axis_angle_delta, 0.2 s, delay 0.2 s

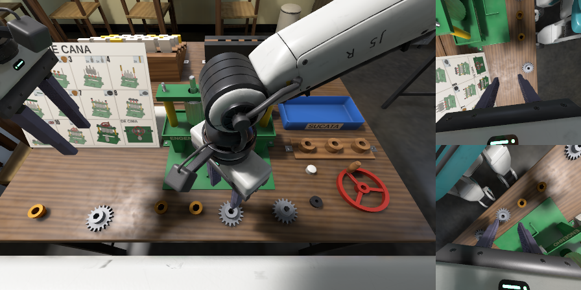R 291 -16 125, -1 -1 -100, 76 64 -1, 54. L 367 281 219, 1 0 -100, -100 0 -1, 54. Base. Head 0 55. Camera 142 0 509, 57 0 -82, 0 -100 0

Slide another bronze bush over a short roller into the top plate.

right position: -0.6 6.8 -5.4; rotation: 0.94 -0.33 -0.01 0.8
left position: -4.3 9.1 -5.7; rotation: 0.71 0.69 0.14 0.5
base: 0.0 0.0 0.0
